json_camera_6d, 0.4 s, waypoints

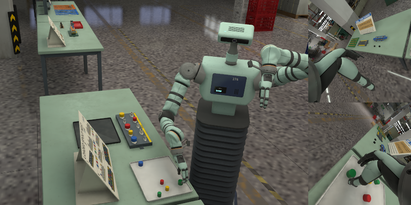R 134 364 1550, -5 89 45, 31 44 -84, 52, tips 13 7 105, 18 71 105, 4 72 105. L 456 -9 1348, -4 90 44, 20 -43 88, 81, tips 13 10 103, 18 -89 104, 3 -90 105. Base. Camera 1056, 4 -89 -44
{"right": {"position": [0.134, 0.364, 1.550], "rotation": [0.951, -0.098, 0.294, 0.307, 0.439, -0.845], "gripper": 0.052, "thumb": [0.013, 0.007, 0.105], "index": [0.018, 0.071, 0.105], "middle": [0.004, 0.072, 0.105]}, "left": {"position": [0.456, -0.009, 1.348], "rotation": [-0.978, -0.127, 0.165, 0.204, -0.427, 0.881], "gripper": 0.081, "thumb": [0.013, 0.010, 0.103], "index": [0.018, -0.089, 0.104], "middle": [0.003, -0.090, 0.105]}, "base": [0.000, 0.000, 0.000]}

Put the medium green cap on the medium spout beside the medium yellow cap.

{"right": {"position": [0.134, 0.371, 1.552], "rotation": [0.951, -0.098, 0.294, 0.306, 0.438, -0.845], "gripper": 0.047, "thumb": [0.013, 0.010, 0.105], "index": [0.018, 0.066, 0.105], "middle": [0.004, 0.068, 0.105]}, "left": {"position": [0.457, -0.008, 1.348], "rotation": [-0.978, -0.126, 0.165, 0.204, -0.427, 0.881], "gripper": 0.081, "thumb": [0.013, 0.010, 0.103], "index": [0.018, -0.089, 0.104], "middle": [0.003, -0.090, 0.105]}, "base": [0.000, 0.000, 0.000]}
